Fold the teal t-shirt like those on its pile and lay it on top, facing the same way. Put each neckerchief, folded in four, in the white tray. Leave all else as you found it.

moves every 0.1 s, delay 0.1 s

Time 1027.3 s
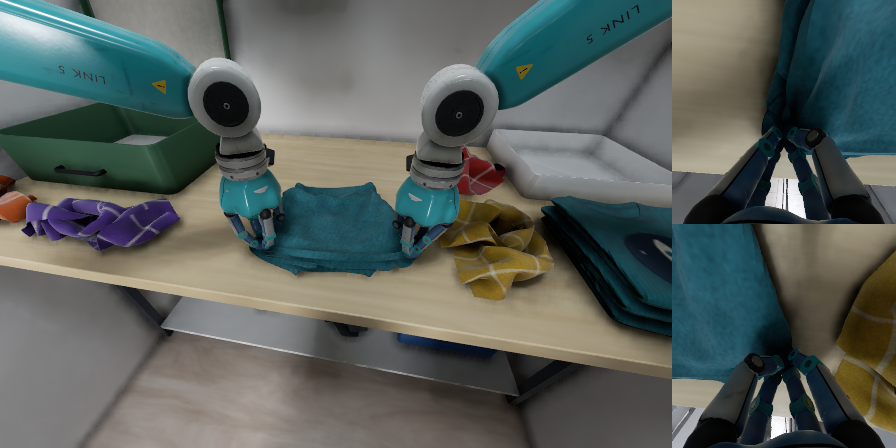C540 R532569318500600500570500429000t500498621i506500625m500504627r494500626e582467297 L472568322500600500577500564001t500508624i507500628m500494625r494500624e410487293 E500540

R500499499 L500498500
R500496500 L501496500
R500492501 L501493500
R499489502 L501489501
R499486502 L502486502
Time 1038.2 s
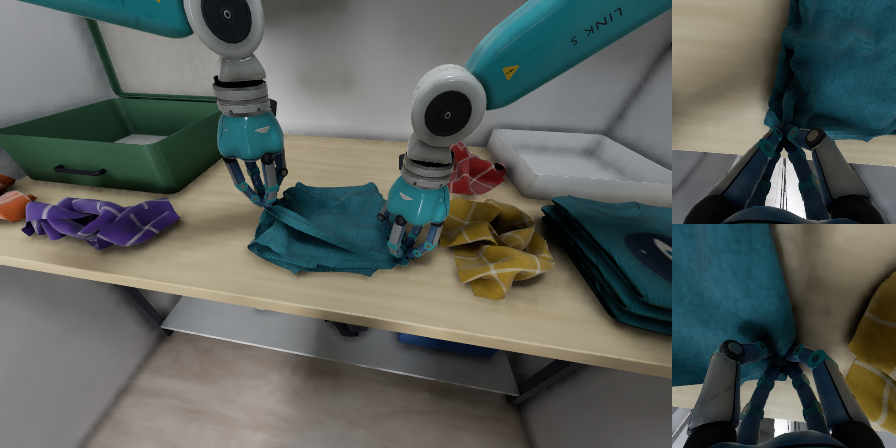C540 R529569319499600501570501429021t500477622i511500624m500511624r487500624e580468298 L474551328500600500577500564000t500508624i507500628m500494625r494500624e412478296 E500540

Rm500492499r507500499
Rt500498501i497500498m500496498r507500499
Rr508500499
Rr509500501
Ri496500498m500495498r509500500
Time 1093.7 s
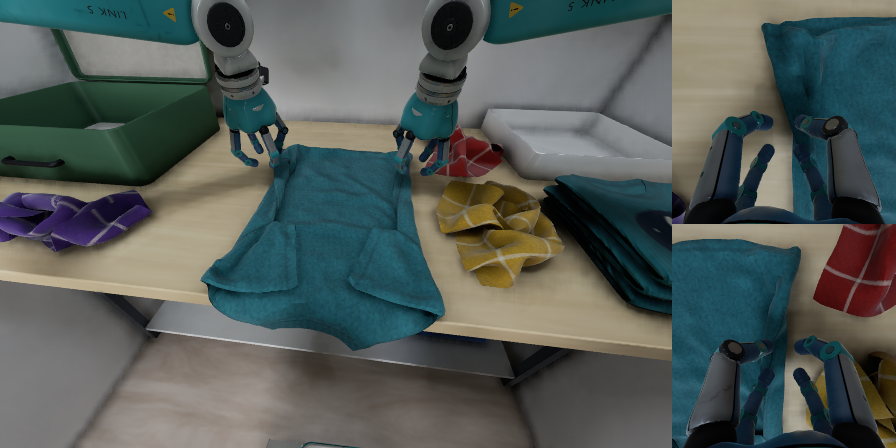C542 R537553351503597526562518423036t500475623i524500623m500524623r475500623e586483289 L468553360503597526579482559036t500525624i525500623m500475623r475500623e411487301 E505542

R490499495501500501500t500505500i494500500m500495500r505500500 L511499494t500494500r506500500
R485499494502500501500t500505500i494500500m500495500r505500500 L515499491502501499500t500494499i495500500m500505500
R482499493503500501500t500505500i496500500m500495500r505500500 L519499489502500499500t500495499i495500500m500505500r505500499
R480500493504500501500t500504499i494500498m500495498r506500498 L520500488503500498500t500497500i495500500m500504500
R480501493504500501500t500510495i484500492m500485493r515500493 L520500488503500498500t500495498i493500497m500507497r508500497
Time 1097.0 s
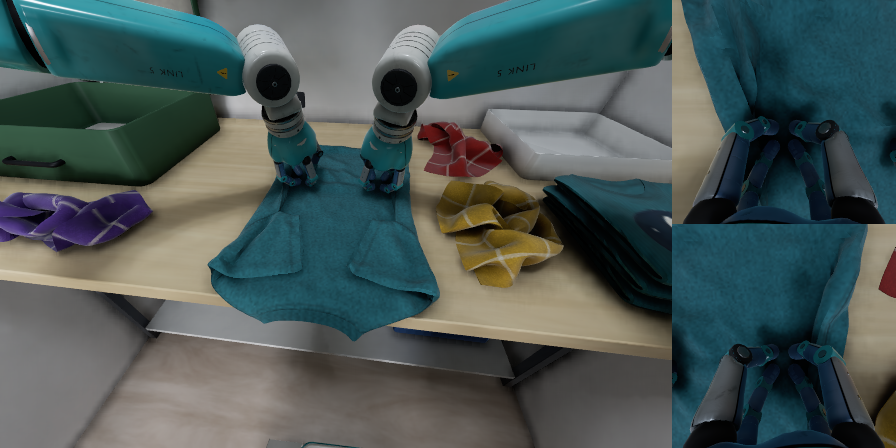C542 R522563352500593537561530427019t500483623i516500623m500516623r484500623e575490289 L486562357510593536578470555019t500517623i517500623m500484623r484500624e421494300 E505542

R502501513 L500503513m500493503
R502502513m500505503r498500501 L500503513
R502502514 L500503513
R501502513 L501503513r497500500
R502502511m500506502 L501503511
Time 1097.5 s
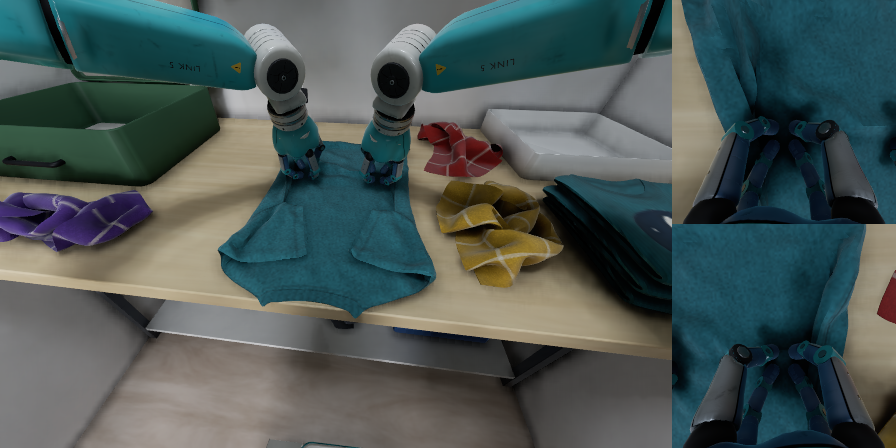C542 R522563359500593537561530427019t500483623i516500623m500516623r483500623e570490289 L487562364510593536578470555019t500517623i517500623m500484623r483500624e426494301 E505542

R502502509 L500503509
R502502506 L500503506m500493502
R501502503
Lm500492503r499500501
hold
Rm500506503
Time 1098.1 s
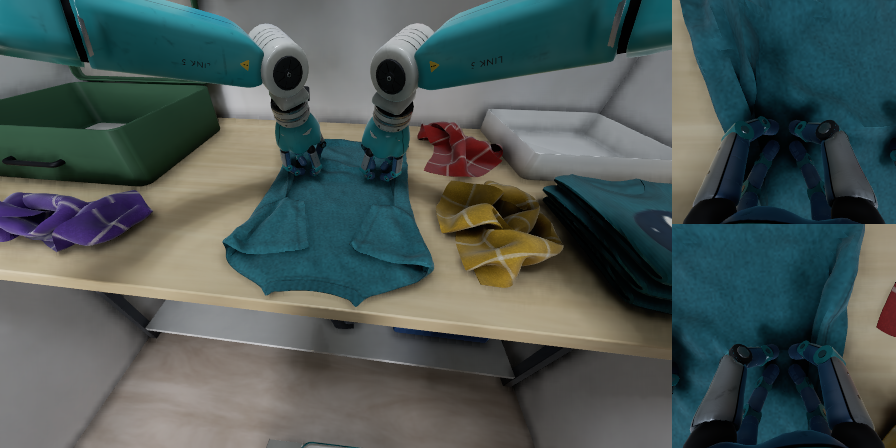C542 R523563362500593537561530427020t500483623i516500623m500517623r483500623e566490289 L487562367510593536578470555020t500517623i517500623m500483623r482500623e430494301 E505542

R500498500 L499500501r499500501
R500492500r499500500 L499495500r500500501
R500486498t500492500i509500500m500514501r492500500 L499489499t500508500i508500500m500484502r491500500
R500481495499500500500 L499482496m500485500
R499482492497500500500i507500500m500504498 L499479493498500501500m500494499r494500499
R498486489494500500500m500498498 L498480492494500501500m500503498
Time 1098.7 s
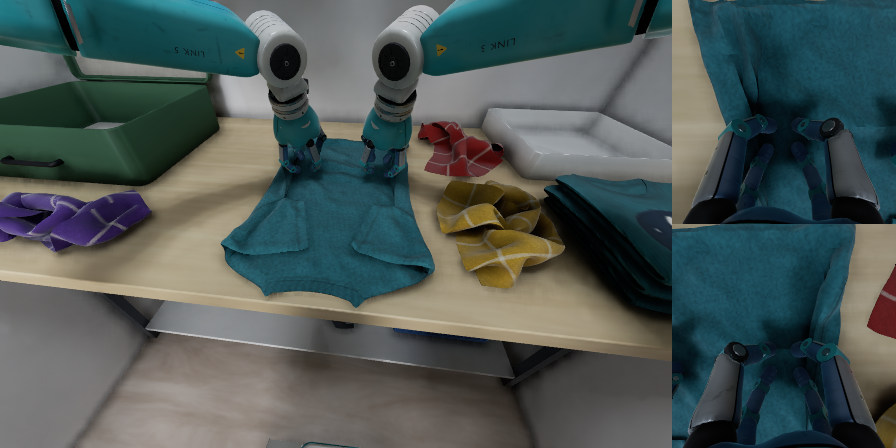C542 R523558361500593537561529426036t500478623i522500623m500527625r478500624e570487289 L487558366510593536578470555038t500522623i521500623m500471625r477500624e427491301 E505542

R496489485492500500500m500496499 L496482490492500502500m500506499
R496490481492500500500 L494483487492500502500
R495491477493500500500 L493483484493500502500
R494492474492500500500 L491484481493500502500
R492493470492500500500 L489486478492500502500
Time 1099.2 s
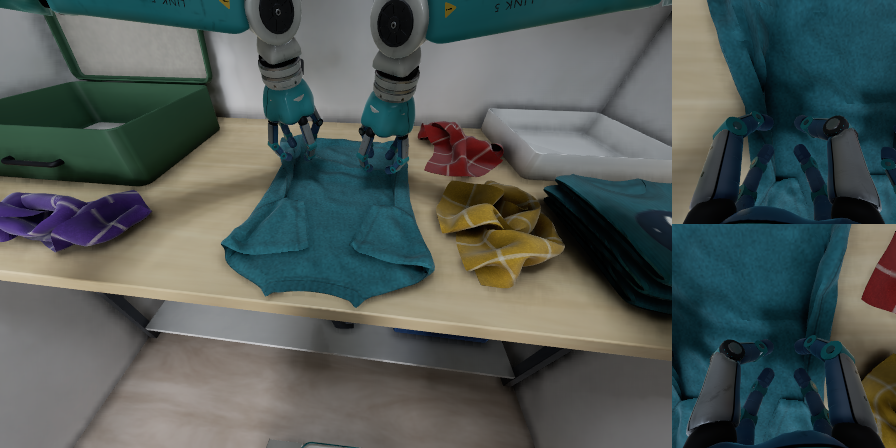C542 R521552352500597524561519423037t500475623i525500623m500525623r475500624e573484290 L484549360507597524579480559036t500525623i525500623m500475623r475500623e424486303 E505542

R491494466492500500500 L487488477492500502500
R491495462492500500500 L486489474492500502500
R490496458492500500500 L484491471492500502500
R489496457492500500500 L483493471492500502500
R489497458493500500500 L484494471493500502500
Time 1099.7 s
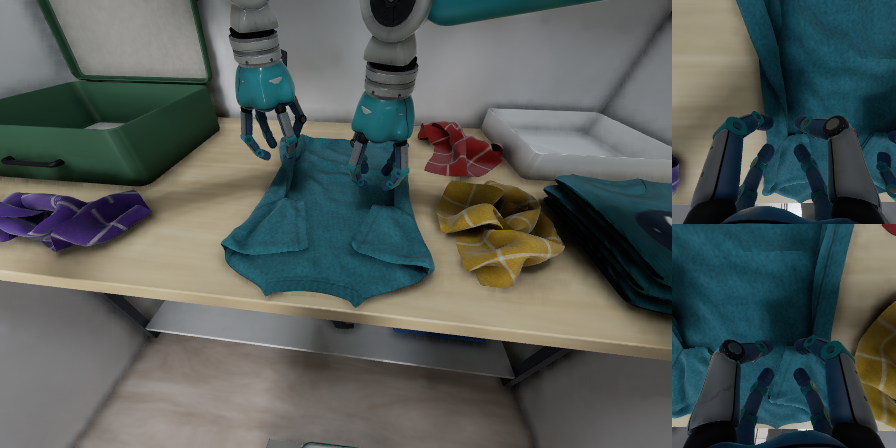C542 R516550333500600510561508421036t500475623i525500623m500525623r475500624e577483290 L477543347503599510579492560036t500525623i525500623m500475623r475500623e414483302 E505542

R491498464494500499500 L487496475494500502500
R493499471495500499500 L489498480495500501500
R495499481 L493499487
L497498494
R500499498
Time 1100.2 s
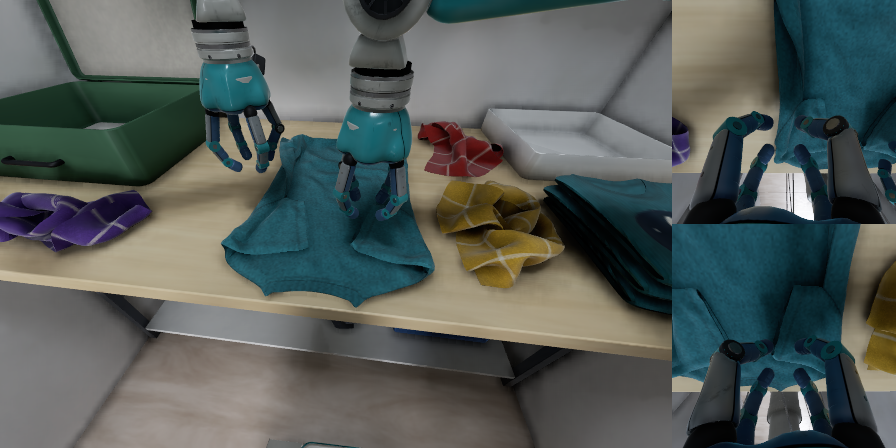C542 R511549315500600500561500421036t500475623i525500623m500525623r475500624e579484290 L470542335501600500579499561036t500525623i525500623m500475623r475500623e406482300 E505542

hold
hold
R499500498 L500499499
R498502497
R497505495
R497507494
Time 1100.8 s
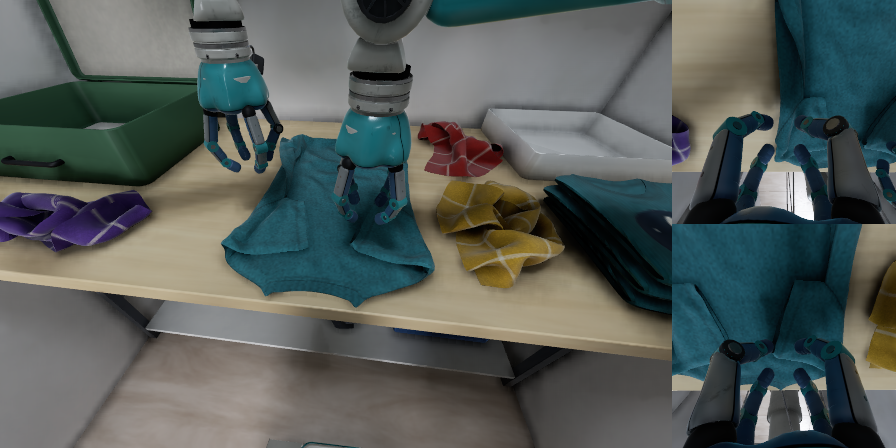C542 R511550315500600500561500421036t500475623i525500623m500525623r475500624e578485290 L470542334501600500579499561036t500525623i525500623m500475623r475500623e405482300 E505542

R497508494
R496509494
R497510495
R498510496
R499510497
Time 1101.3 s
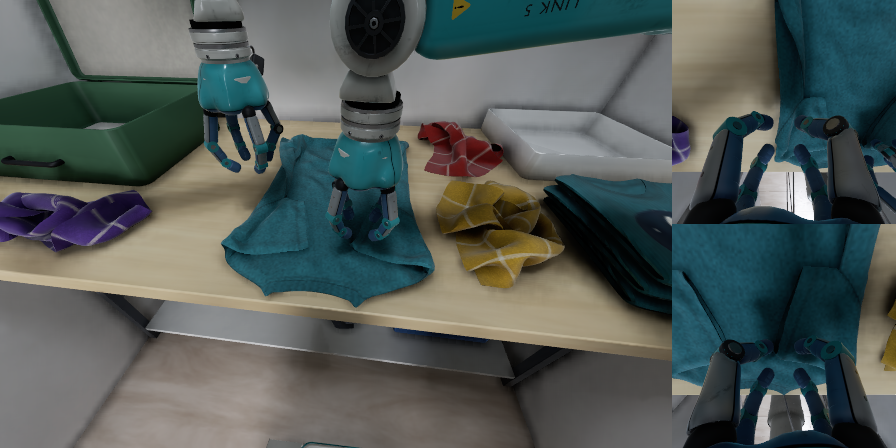C542 R509555312500600500561500421036t500475623i525500623m500525623r475500624e577488289 L470542334501600500579499561036t500525623i525500623m500475623r475500623e406482300 E505542

R499510498
R499509499
R500508499
R501506500
R500504500
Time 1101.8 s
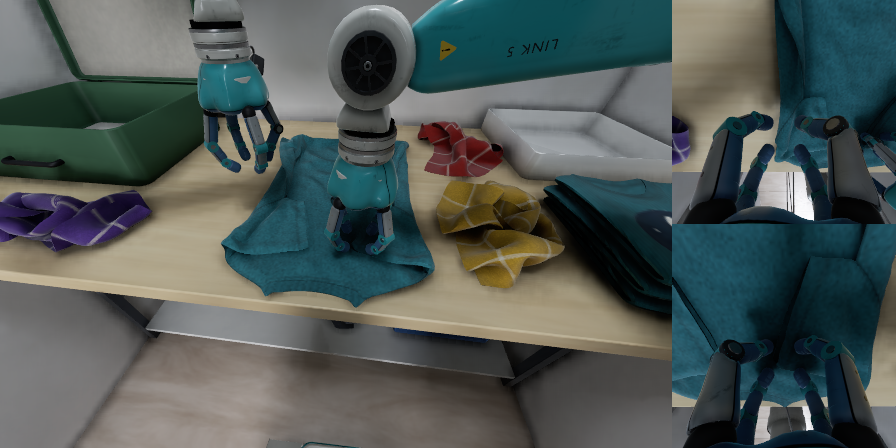C542 R509561311500600500561500421036t500475623i525500623m500525623r475500624e576491288 L470542334501600500579499561036t500525623i525500623m500475623r475500623e406482300 E505542

R500502499
hold
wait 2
Rt500505500i495500500m500494499r506500499
hold
Rt500505500i495500500m500495500r506500500
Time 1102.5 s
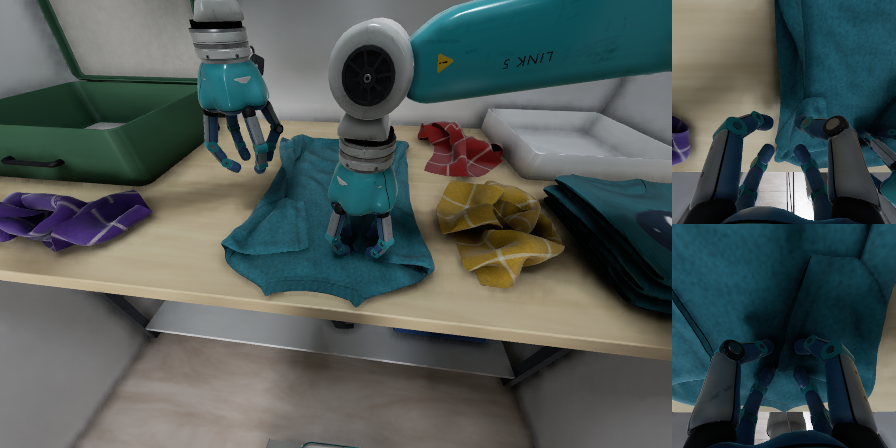C542 R509563311500600500561500421034t500476623i524500623m500524623r476500624e575492288 L470542334501600500579499561036t500525623i525500623m500475623r475500623e406482300 E505542

Rt500505500i495500500m500496500r505500500
Rt500505500i495500500m500496500r505500500
Rt500505500i495500500m500495500r506500500
Rt500505500i494500500m500495500r505500500
Rt500505500i494500500m500495500r506500500
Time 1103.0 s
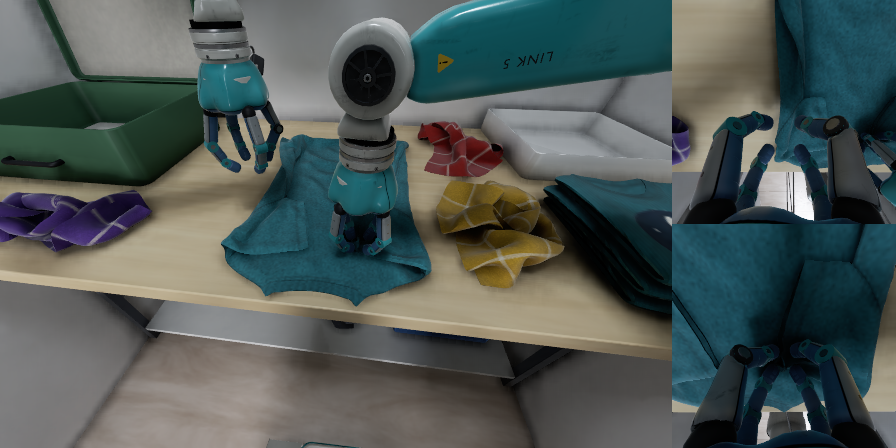C542 R509563311500600500561500421019t500485623i518500624m500517623r484500623e576492288 L470542334501600500579499561036t500525623i525500623m500475623r475500623e405482300 E505542

Rt500505500i494500500m500495500r506500500
Rt500505500i493500499m500494500r506500500
Rt500505500i492500499m500494499r507500499
Rt500506500i492500499m500493499r507500499
Rt500507499i493500499m500492499r509500500
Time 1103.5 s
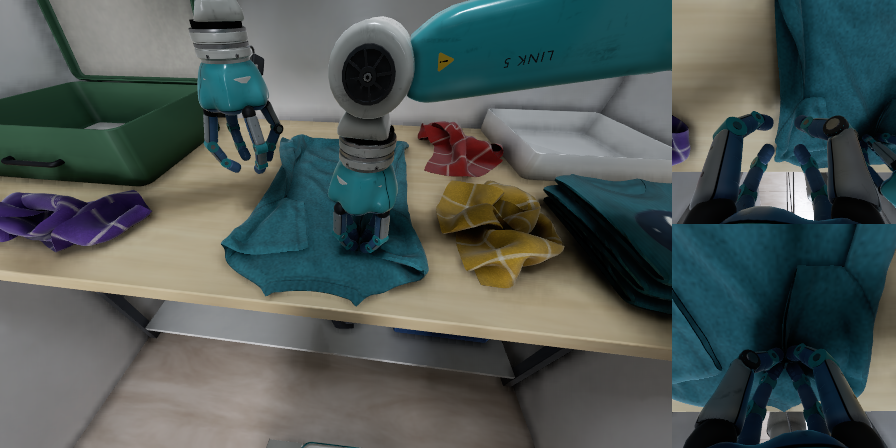C542 R509562311500600500561500421009t500490624i511500624m500512624r490500625e576492288 L470542334501600500579499561036t500525623i525500623m500475623r475500623e405482300 E505542

Rt500502498i497500498r510500500
Rm500492499r509500499
Rt500516491i479500488m500480488r522500485
Rt500526484i466500476m500467474r535500470
Rt500532476i459500463m500460460r542500455
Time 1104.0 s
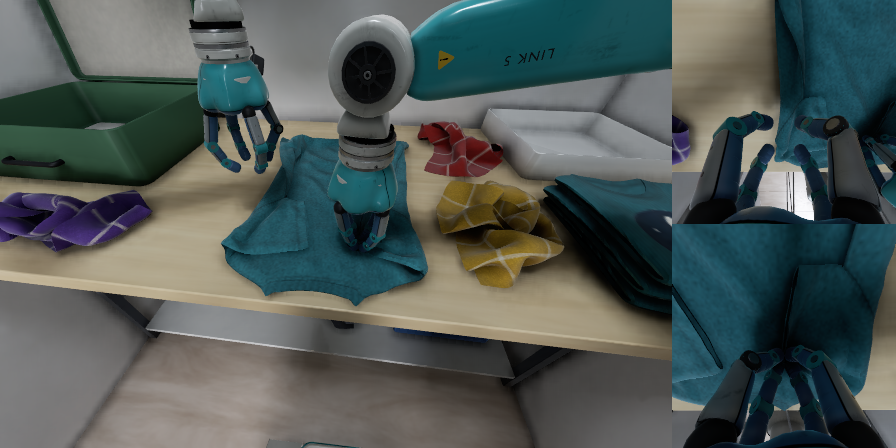C542 R509562311500600500561500421005t500491624i510500624m500510626r493500627e576492288 L470542334501600500579499561036t500525623i525500623m500475623r475500623e406482300 E505542

Rm500461462r541500458
R501501500
hold
hold
R502500500t500526478r540500458
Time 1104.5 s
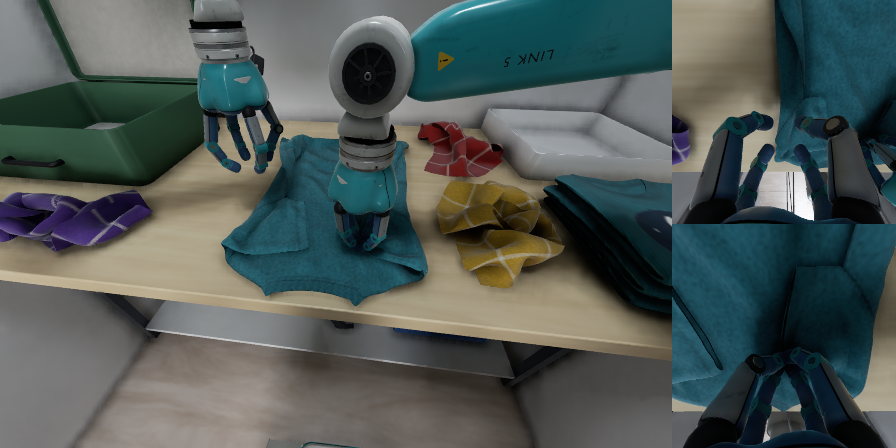C542 R509562312500600500561500421000t500497623i507500624m500510624r494500626e576492288 L470542334501600500579499561036t500525623i525500623m500475623r475500623e406482300 E505542

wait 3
R501501500
hold
R502500500
hold
hold
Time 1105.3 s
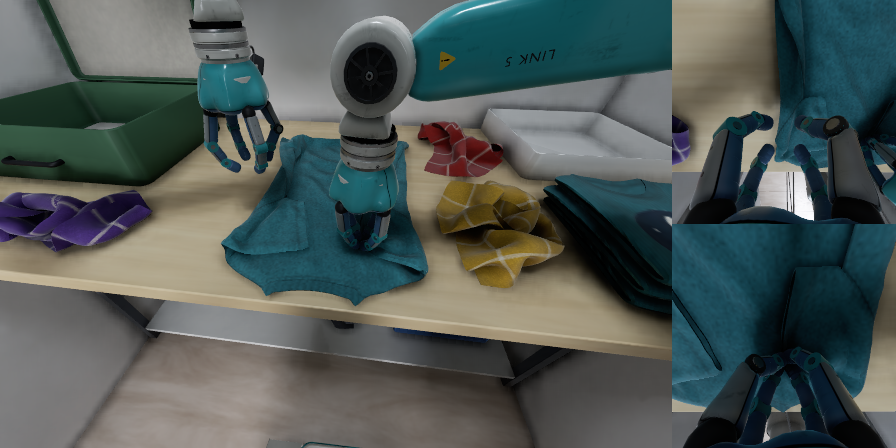C542 R509562312500600500561500421000t500497622i507500624m500510624r494500626e576492288 L470542334501600500579499561036t500525623i525500623m500475623r475500623e406482300 E505542

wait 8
R502497500 L502499498
R503493500 L504500495
R504488500 L505501492
R504485500 L506502491
R506483499 L508502489
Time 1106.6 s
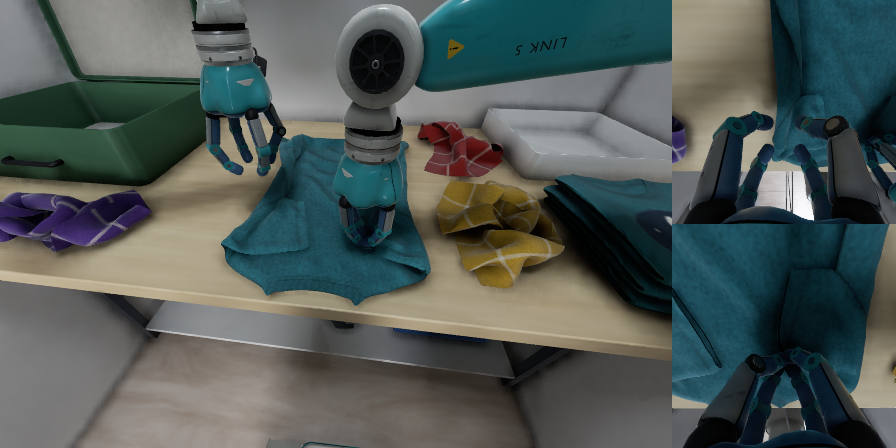C542 R511560312500600500561500421000t500497622i507500624m500510624r494500626e577490288 L471542333500600500579499561036t500525623i525500623m500475623r475500623e406483300 E505542

R510482499 L510502488
R513482499 L510502488
R514483499 L509503488
R515485499 L509503488
R517486498 L509502488
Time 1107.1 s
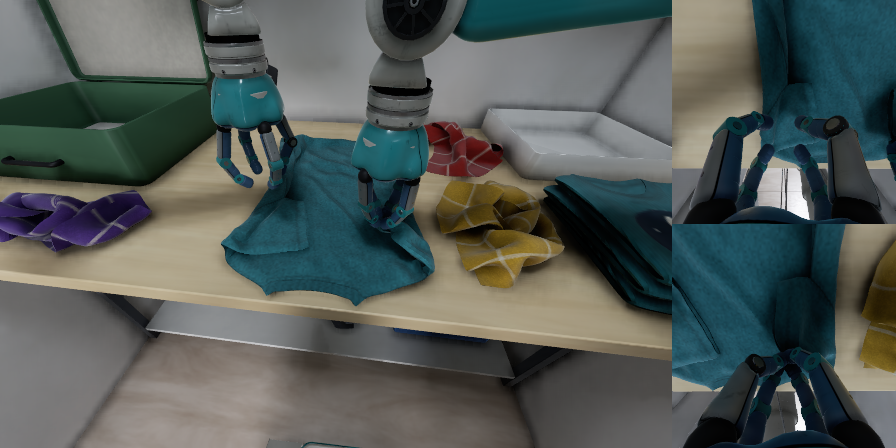C542 R516551312500600500561500421000t500497622i507500624m500510624r494500626e584485288 L476544327501600500579499561036t500525623i525500623m500475623r475500623e408484300 E505542

R518487498 L510502488
R517488499 L510503488
R517490499 L509503488
R518491498499500500500 L509502488
R519492498 L510502488
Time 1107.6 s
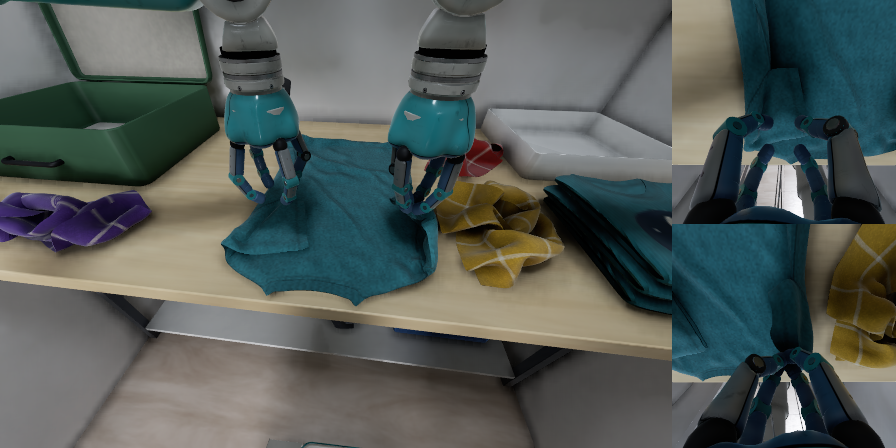C542 R526545312500600500561500421000t500497622i507500624m500510624r494500626e593481287 L481547321500600500579499561036t500525623i525500623m500475623r475500623e411487301 E505542

R519493498 L510502488
R518494498 L508502489
R516495498 L507502490
R513497498 L506501492
R509498499 L505500494
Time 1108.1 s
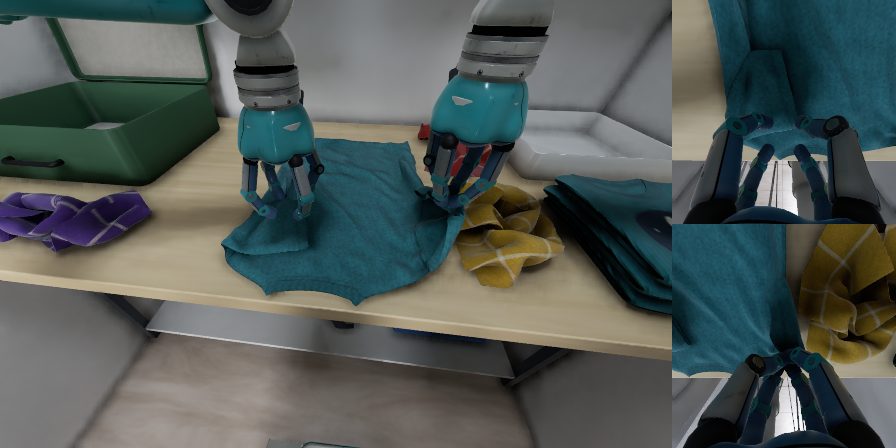C542 R536542311500600500561500421000t500497622i507500624m500510624r494500626e602479284 L486548315501600500579499561036t500525623i525500623m500475623r475500623e414489301 E505542

R505498499
hold
hold
hold
hold
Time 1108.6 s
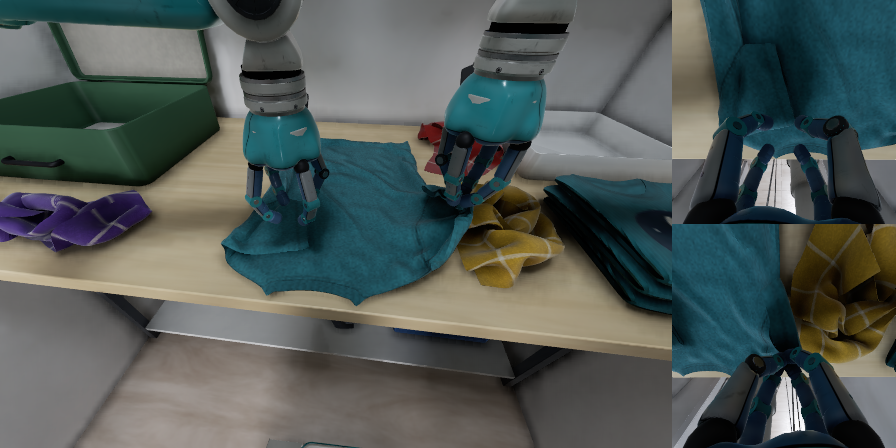C542 R538542311500600499561499421000t500497622i507500624m500510624r494500626e605478283 L487549314501600500579499561036t500525623i525500623m500475623r475500623e415489301 E505542

hold
L500501499
L501503498
L502505497
L502507497
L502509497
L502510497
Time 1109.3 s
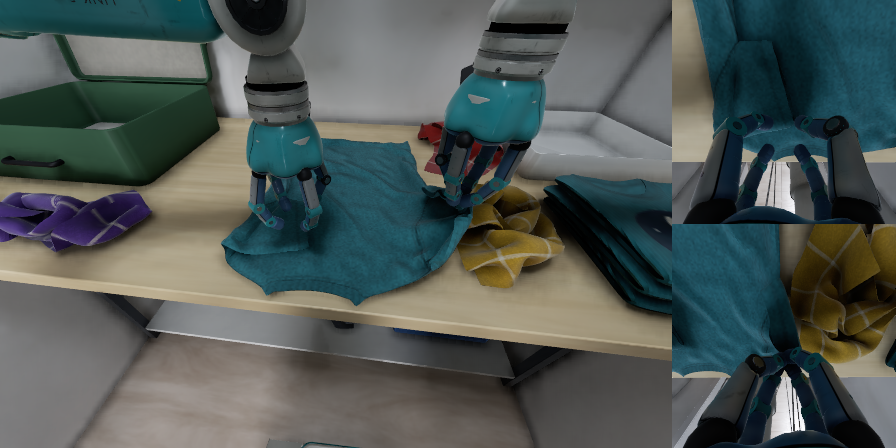C542 R538542311500600499561499421000t500497622i507500624m500510624r494500626e605478283 L488551313501600500579499561036t500525623i525500623m500475623r475500623e416491300 E505542

L502511498
L501511498
L500510498
L500510499
L500510499
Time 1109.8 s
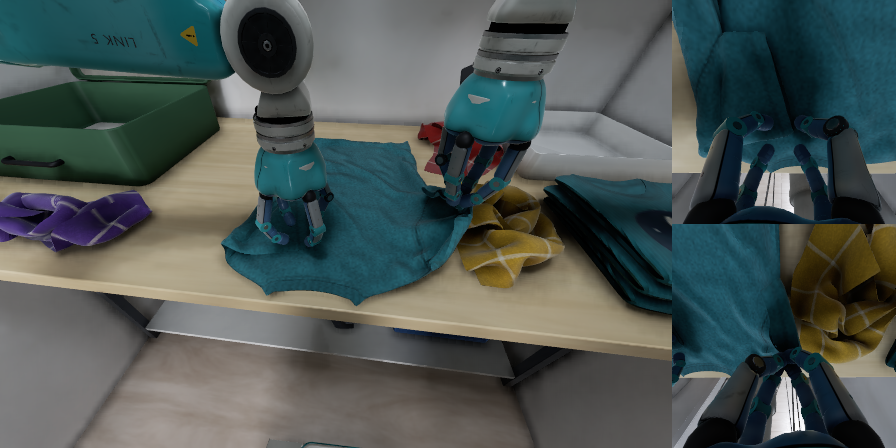C542 R538542311500600499561499421000t500497622i507500624m500510624r494500626e605478283 L488558312501600500579499561036t500525623i525500623m500475623r475500623e417494299 E505542

L500508499
L500506499
L500504499
hold
hold
